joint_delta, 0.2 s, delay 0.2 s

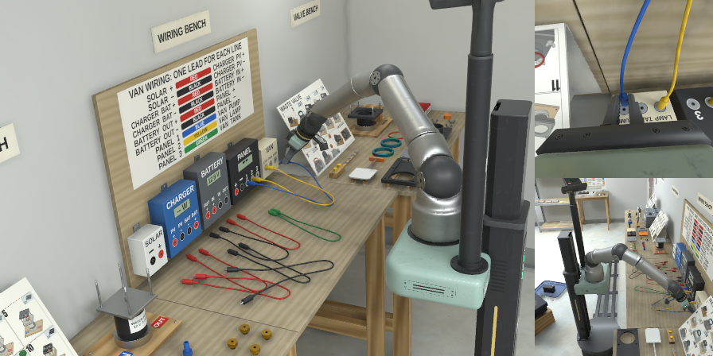R joints 53 56 26 73 4 26 -45, 674 -394 91, 58 0 -82, 1 100 0, 14. Torso joints 489. Base. Camera -273 1567 951, 43 -81 -39, -90 -44 -8

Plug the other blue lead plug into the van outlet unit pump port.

R496503498487499507502487
